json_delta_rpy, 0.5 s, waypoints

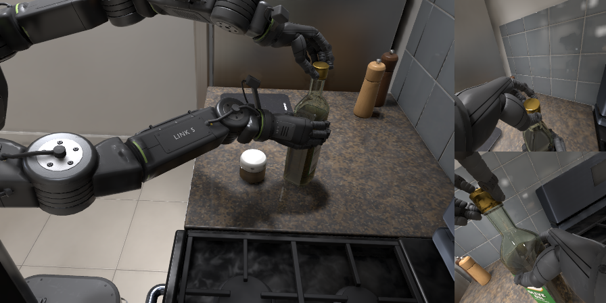R 776 109 162, 53 77 -34, 82 -57 1, 55, tips 14 6 104, 19 74 105, 5 74 105, -9 74 102, -22 73 92. L 772 105 282, 54 -26 -80, -65 -73 -20, 23, tips 15 -23 104, 24 -58 105, 2 -59 104, -10 -54 102, -23 -56 91. Camera 612 -521 570, -1 78 -62, 100 4 2

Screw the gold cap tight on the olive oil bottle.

{"right": {"position": {"x": 1.2, "y": -0.7, "z": -4.6}, "rotation": {"roll": 0.5, "pitch": 0.7, "yaw": -0.2}, "grip": 0.50, "thumb": {"thumb_x": -1.5, "thumb_y": 46.2, "thumb_z": -15.9}, "index": {"index_x": -1.6, "index_y": -27.3, "index_z": -4.8}, "middle": {"middle_x": -1.3, "middle_y": -15.2, "middle_z": -2.9}, "ring": {"ring_x": -0.1, "ring_y": -7.9, "ring_z": -0.3}, "little": {"little_x": -0.3, "little_y": -2.8, "little_z": 0.7}}, "left": {"position": {"x": 2.1, "y": 4.1, "z": 0.2}, "rotation": {"roll": -0.1, "pitch": -0.5, "yaw": -35.8}, "grip": 0.07, "thumb": {"thumb_x": 2.9, "thumb_y": -37.5, "thumb_z": -20.9}, "index": {"index_x": -6.7, "index_y": 24.2, "index_z": -9.9}, "middle": {"middle_x": 1.7, "middle_y": 13.0, "middle_z": -4.4}, "ring": {"ring_x": 0.0, "ring_y": -0.4, "ring_z": 0.0}, "little": {"little_x": 0.1, "little_y": 0.1, "little_z": 0.0}}}
